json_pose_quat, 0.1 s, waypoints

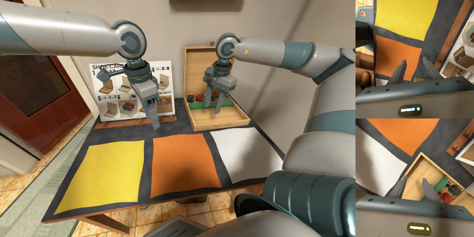R 476 -391 118, 1 -1 -100, 98 19 1, 53. L 473 -98 156, 1 -8 -100, 99 12 0, 58. Head -26 41. Camera 130 -39 459, 67 -33 -66, -43 -90 0
{"right": {"position": [0.476, -0.391, 0.118], "rotation": [0.009, 0.635, 0.772, -0.001], "gripper": 0.053}, "left": {"position": [0.473, -0.098, 0.156], "rotation": [0.028, 0.665, 0.746, -0.027], "gripper": 0.058}, "head": [-0.450, 0.721]}

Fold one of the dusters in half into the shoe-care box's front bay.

{"right": {"position": [0.471, -0.383, 0.117], "rotation": [0.002, 0.658, 0.753, 0.001]}, "left": {"position": [0.457, -0.147, 0.133], "rotation": [0.044, 0.669, 0.741, -0.039], "gripper": 0.054}, "head": [-0.444, 0.722]}
